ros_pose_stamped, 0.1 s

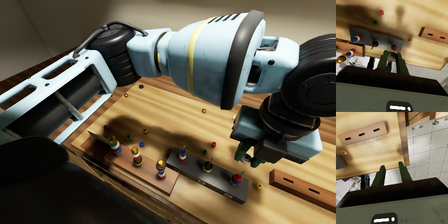R 369 -361 964, 0 1 -100, -2 -100 -1, 36. L 401 -56 969, 1 0 -100, 0 -100 0, 23. Base. Camera 199 35 1267, 61 30 -74, 45 -90 0
right_pose: {position: {x: 0.3685, y: -0.3612, z: 0.9644}, orientation: {x: -1.000, y: 0.008, z: 0.002, w: 0.003}}
right_gripper: {position: 0.0365}
left_pose: {position: {x: 0.4005, y: -0.0564, z: 0.9685}, orientation: {x: -1.000, y: 0.001, z: -0.003, w: 0.001}}
left_gripper: {position: 0.0228}
base: {forward: 0.0000, left: 0.0000, turn_left: 0.000}

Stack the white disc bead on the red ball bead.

right_pose: {position: {x: 0.3679, y: -0.3625, z: 0.9633}, orientation: {x: -1.000, y: 0.009, z: 0.002, w: 0.002}}
left_pose: {position: {x: 0.3948, y: -0.0650, z: 0.9691}, orientation: {x: -1.000, y: 0.001, z: -0.002, w: 0.000}}
left_gripper: {position: 0.0170}
base: {forward: 0.0002, left: -0.0001, turn_left: 0.000}
